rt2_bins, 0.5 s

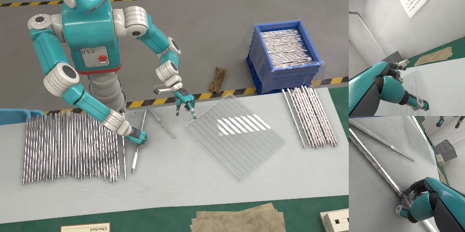R 361 121 1, -1 1 -100, 28 96 0, 2, tips 11 21 72, 12 38 74, 4 29 49, -7 26 44, -14 26 39. L 349 285 121, 64 0 -77, -58 -65 -49, 47, tips 10 7 81, 10 -69 81, 4 -29 49, -7 -27 43, -14 -25 39. Camera 1006 122 1181, -53 10 -84, 15 99 2

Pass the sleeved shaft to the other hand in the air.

0 128 128 133 128 128 128 255 129 133 126 128 124 126 128 129 125 128 128 125 128 128 126 128 128 128 128 128 128 70 128 128 128 128 128 128 128 128 128 128 128 128 128 128 128
